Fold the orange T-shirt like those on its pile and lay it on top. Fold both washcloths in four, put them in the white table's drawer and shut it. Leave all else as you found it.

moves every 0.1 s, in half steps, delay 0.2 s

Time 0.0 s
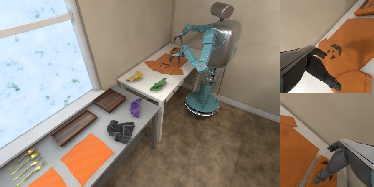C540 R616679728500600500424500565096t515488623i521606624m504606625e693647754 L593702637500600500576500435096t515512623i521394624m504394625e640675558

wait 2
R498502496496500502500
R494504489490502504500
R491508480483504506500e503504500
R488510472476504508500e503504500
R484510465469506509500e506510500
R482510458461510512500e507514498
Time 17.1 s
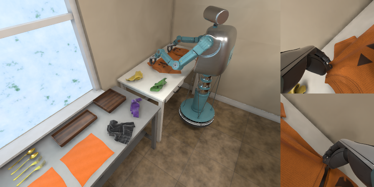C540 R593715741497600503420496560000t515544622i521555625m504554624e687670716 L530715658497600502580504440000t519455622i522440625m504446624e587680580

R499456501502500504500 L499458501503500503500
R499460501t505533481i498474486 L497460500503500503500
R499464501503500503500 L497462500503500503500
R499468501 L499468501
R499474501 L499474501500500503500
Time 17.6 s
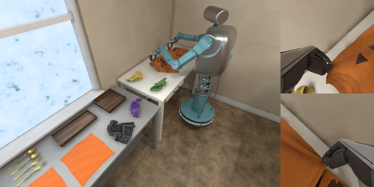C540 R592704742494600504420492560000t515545622i521555626m504555625e687667719 L530704658493600505580508440000t519455622i522440625m504446624e585679580

R499482501501500501500 L499482501
R499488499 L500490500
R500494500 L500494500
hold
hold
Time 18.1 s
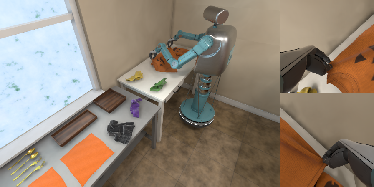C540 R592698742492600506420490560000t516545622i521555626m504555625e687666720 L529699658492600505580510440000t519455622i522440625m504446624e584677580

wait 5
R500498500 L500498500501500501500
R499492501501500501500 L499492501
R497484500 L497486500501500501500
R497480500502500504500 L497480500503500503500
R496474502503500506500 L494474500504500504500
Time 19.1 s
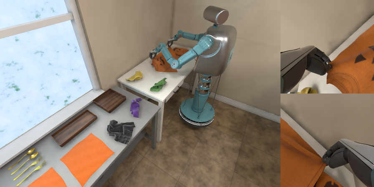C540 R592698742492599506420490560000t516545622i521555626m504555625e687666720 L529698659491599506579510440000t519455622i522440625m504446624e584677580

R494468503503500506500 L493468502503500506500
R493462502504500504500 L494464503503500506500
R493460502506500506500 L494460503503500506500
R493458502504500507500 L493456502506500506500
R492454503504500507500e496482510 L490454502507500507500
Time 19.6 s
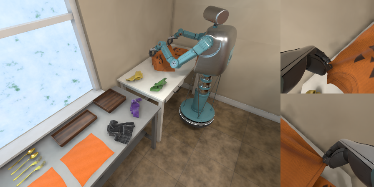C540 R590690743488599509421485559000t516545622i521555626m504555625e687664721 L528690659488599509579515440000t519455622i522440625m504446624e583676581

R492452503504500507500 L492454503504500507500
R492452503504500507500 L492450503504500507500
R492452503504500507500 L492450503504500507500
R492450503507500507500 L490452502504500507500
R490450504507500507500 L490452502506500508500
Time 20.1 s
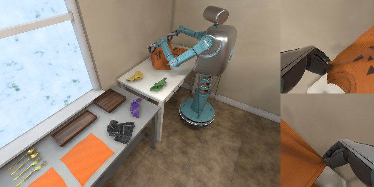C540 R588678743482597513422477558000t516545622i521555626m504555625e685660723 L525678660482597514578523441000t519455622i522440626m504446624e580672582

R490452504504500507500 L492454503506500508500
R492456503504500507500 L490454504506500506500
R492460503504500507500 L490458504504500504500
R492464503503500506500 L492464503503500506500e486482503
R492466503504500504500 L493468502503500506500
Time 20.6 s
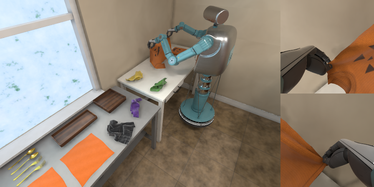C540 R585665745475595518424469557000t516545622i521555626m504555625e683657724 L522665661475595518576531443000t519455622i522440626m504446624e577668584

R492470503504500504500 L492470503504500504500
R492472503 L492470503504500504500
R490472504502500504500 L492472503
R490472504503500506500 L492472503502500504500
R492470503 L490472504503500506500
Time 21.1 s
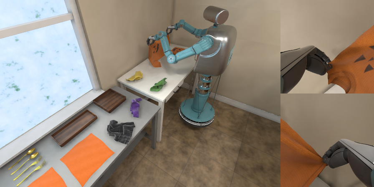C540 R583656745472594521425465556000t516545622i521555626m504555625e680653725 L520656662471593522574536444000t519455621i522440626m504446624e574664585

R492470503503500503500 L490470504
R490472504503500503500 L490472504503500503500
R490472504504500504500 L490472504503500503500
R490472504503500506500 L490472504504500504500
R490472504 L490472504
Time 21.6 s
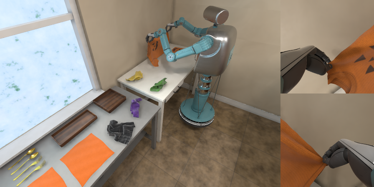C540 R580648747469592524426461555000t516545622i521555626m504555625e677650725 L517648663468592524573539444000t519455621i522440626m504446624e572660587

R490472504503500503500 L490472504502500504500
R490474504503500503500 L490474504503500506500
R490476504503500503500 L490474504
R490476504502500504500 L492476503503498503500
R490478504502500504500 L492478503
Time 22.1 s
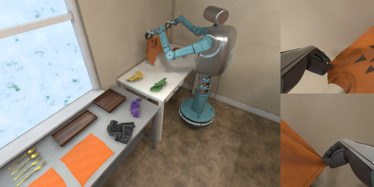C540 R577641748466590526428457554000t516545622i521555626m504555625e674647725 L515641665465590526572544445000t519455621i522440626m504446624e571656589

R492478503503500503500e494484503 L492480503503500503500
R493480502503500503500 L492480503
R494482503 L492482503502500504500
R494486503501500501500 L494482503
R494486503501500501500 L494488503501500501500
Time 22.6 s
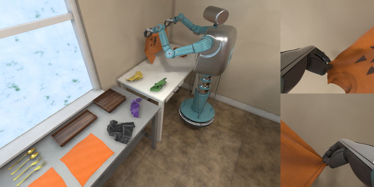C540 R575635749463589528429454553000t516545622i521555626m504555625e671643725 L512635666463589528571546447000t519455621i522440626m504446624e570653591

R494488503 L496490502
R496490502501500501500 L496490502501500501500
R499494501 L497492500
R499496501
L500498500
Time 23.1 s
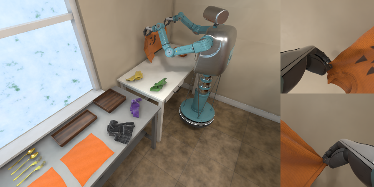C540 R573632750462588528429453553000t516545622i521555626m504555625e670641725 L511631666462588529570548447000t519455621i522440626m504446624e569650592

hold
L500500500
hold
hold
hold
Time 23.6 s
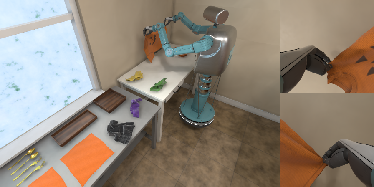C540 R573631750462588529429452553000t516545622i521555626m504555625e669641725 L511631666462588529570548447000t519455621i522440626m504446624e569650592

R504504498 L503504497
R507508496 L507508496
R511514491 L511514491
R517520488 L515520487
R521524484 L521524484
R525528482 L524526484
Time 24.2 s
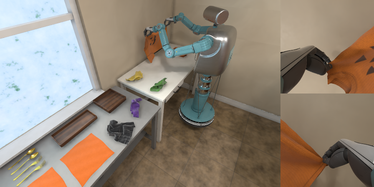C540 R575633749462588529430452553000t516545622i521555626m504555625e671643725 L512633665462588529570548447000t519455621i522440626m504446624e569652591

R525528482 L525528482
R524528481 L526530481
R526528481 L525528480
R528528480 L526528478
R531528477 L529528478
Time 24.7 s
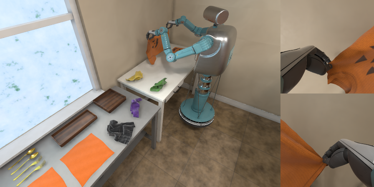C540 R581641744462588529430452553000t516545622i521555626m504555625e677649726 L519641660461588529570548447000t519455621i522440626m504446624e572660585

R532528475 L533528477
R535530475 L535530475
R535530475 L535532475
R535532475e537518502 L533532474
R535532475e538516500 L533532474e518524464
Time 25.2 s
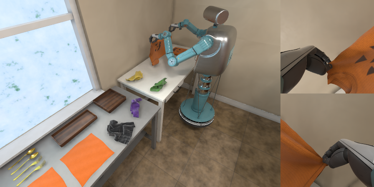C540 R590649737462588529430452552000t516545622i521555626m504555625e685656726 L527648654461588529570548447000t519455621i522440626m504446624e576669578

R532534475500500500500e535518498 L532532475
R531534477 L531534477
R531536477 L531536477
R531534477 L532534478
R532536475 L532536475
